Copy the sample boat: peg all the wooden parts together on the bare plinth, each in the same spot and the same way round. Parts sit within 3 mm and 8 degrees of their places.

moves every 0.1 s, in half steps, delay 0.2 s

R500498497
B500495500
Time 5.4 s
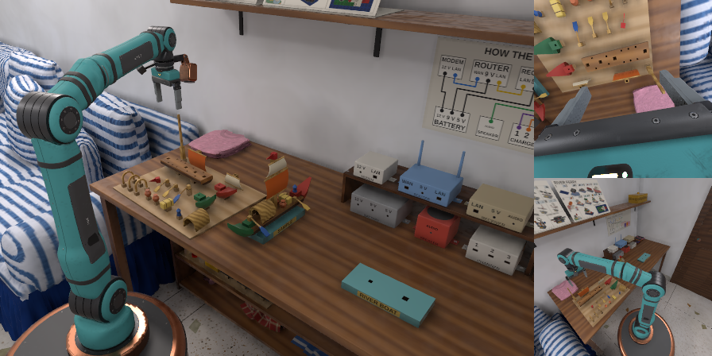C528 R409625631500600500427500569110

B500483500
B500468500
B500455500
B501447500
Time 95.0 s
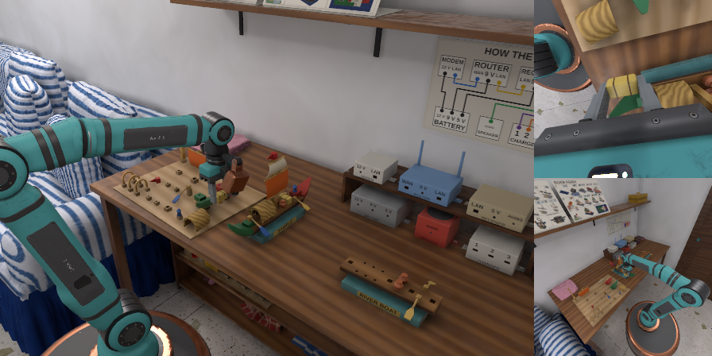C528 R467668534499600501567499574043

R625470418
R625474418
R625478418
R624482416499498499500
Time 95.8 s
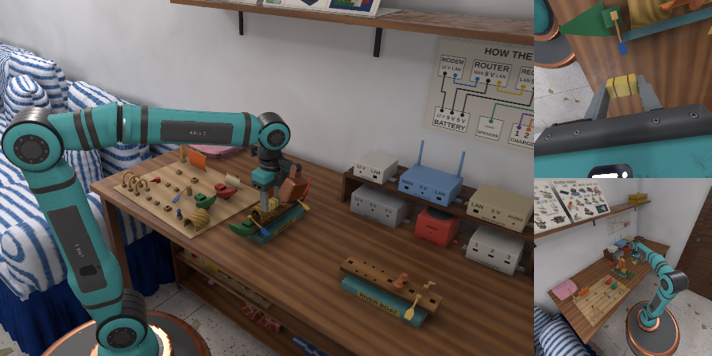C528 R507660508500600502566499575043

R624506417
R624508417499498498500
R626510419
R626514419
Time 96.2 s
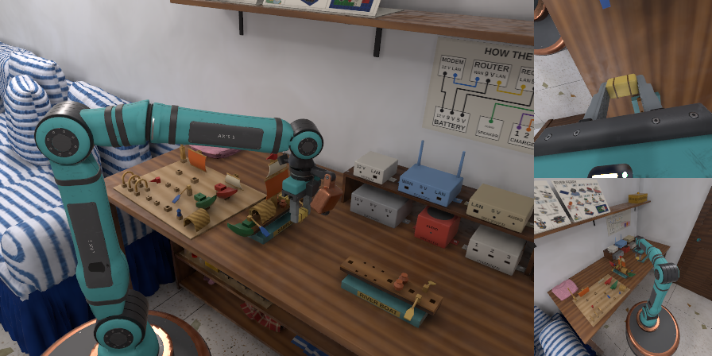C528 R527661495500600501566499575043

R623514419
R624516420
R622514421499498498500
R622514421
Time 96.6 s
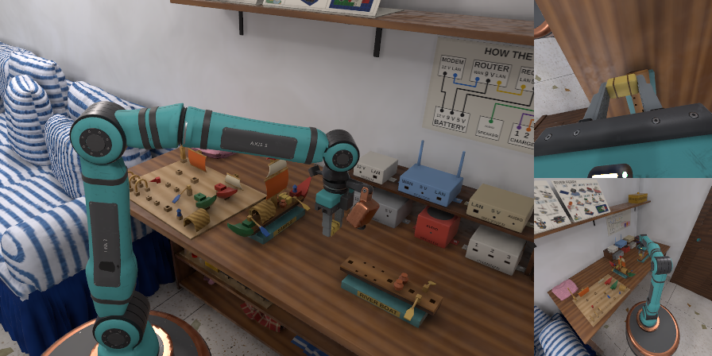C528 R547663483500600501566499575043

R621514420
R621514420
R621520420
R618528423
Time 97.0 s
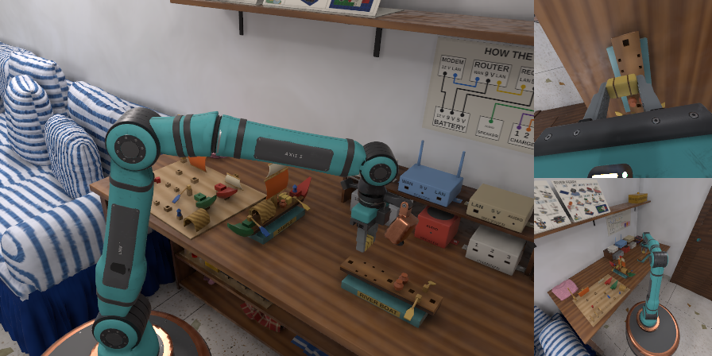C528 R567666470500600501565499576043

R608544429
R590556439
R563562457499498498500
R537560476
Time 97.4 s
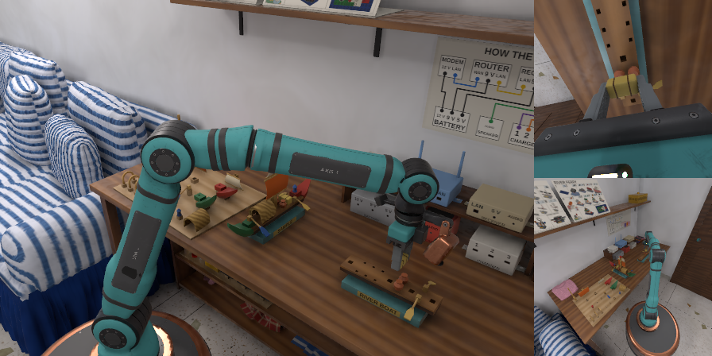C528 R585672458500600501565499576043

R517548489
R505532496
R500516497
hold
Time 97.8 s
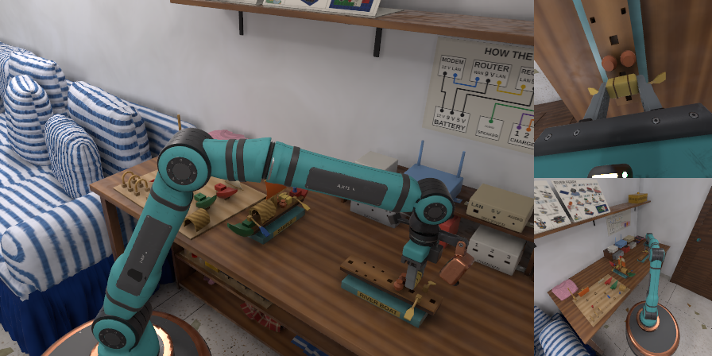C528 R590681455500600500564500577043

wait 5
R496496501
hold
hold
hold
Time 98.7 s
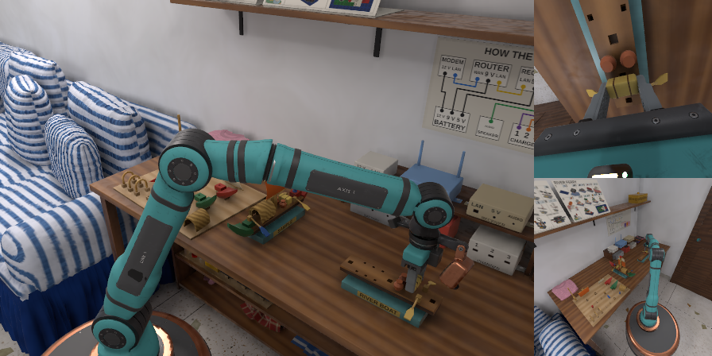C528 R590682455500600500564499577043

hold
R497500500
R498504501
R498508501
R498510501
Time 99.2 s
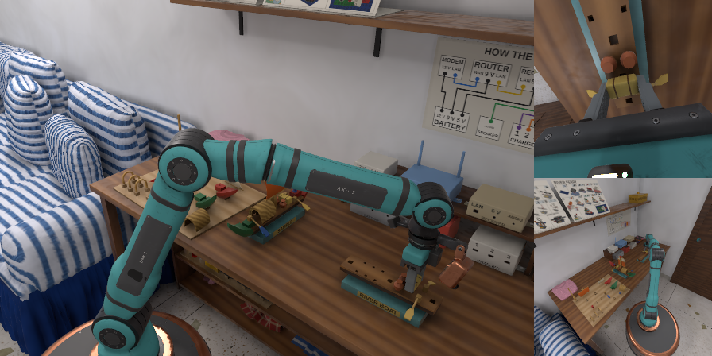C528 R590682455500600500564499577043

R497510500
R497508500
R497506500
hold
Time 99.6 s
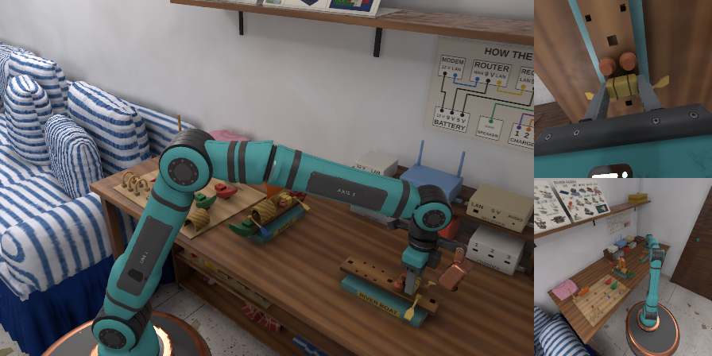C528 R590685455500600500564499577043

hold
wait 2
R497500500
R497504500
R497508500
